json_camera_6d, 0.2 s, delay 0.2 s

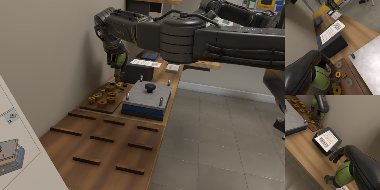R 143 -167 1083, -10 93 36, -99 -7 -9, 43, tips 15 18 125, 24 75 126, 6 76 125, -10 40 66, -22 39 60. L -80 -62 923, -9 93 36, -21 33 -92, 14, tips 15 -26 124, 15 -67 125, 6 -43 74, -10 -41 66, -22 -39 60. Base. Camera 327, 10 -93 -35
{"right": {"position": [0.143, -0.167, 1.083], "rotation": [0.056, 0.363, -0.930, -0.994, -0.070, -0.087], "gripper": 0.043, "thumb": [0.015, 0.018, 0.125], "index": [0.024, 0.075, 0.126], "middle": [0.006, 0.076, 0.125], "ring": [-0.010, 0.040, 0.066], "little": [-0.022, 0.039, 0.060]}, "left": {"position": [-0.080, -0.062, 0.923], "rotation": [0.974, 0.160, -0.163, -0.208, 0.331, -0.920], "gripper": 0.014, "thumb": [0.015, -0.026, 0.124], "index": [0.015, -0.067, 0.125], "middle": [0.006, -0.043, 0.074], "ring": [-0.010, -0.041, 0.066], "little": [-0.022, -0.039, 0.060]}, "base": [0.000, 0.000, 0.000]}

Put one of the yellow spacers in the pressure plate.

{"right": {"position": [0.143, -0.167, 1.082], "rotation": [0.056, 0.363, -0.930, -0.994, -0.070, -0.087], "gripper": 0.042, "thumb": [0.015, 0.018, 0.125], "index": [0.024, 0.076, 0.125], "middle": [0.006, 0.076, 0.125], "ring": [-0.010, 0.040, 0.066], "little": [-0.021, 0.039, 0.060]}, "left": {"position": [-0.083, -0.039, 0.931], "rotation": [0.974, 0.160, -0.162, -0.208, 0.331, -0.920], "gripper": 0.014, "thumb": [0.015, -0.026, 0.124], "index": [0.015, -0.067, 0.125], "middle": [0.006, -0.044, 0.075], "ring": [-0.010, -0.041, 0.066], "little": [-0.021, -0.039, 0.060]}, "base": [0.000, 0.000, 0.000]}
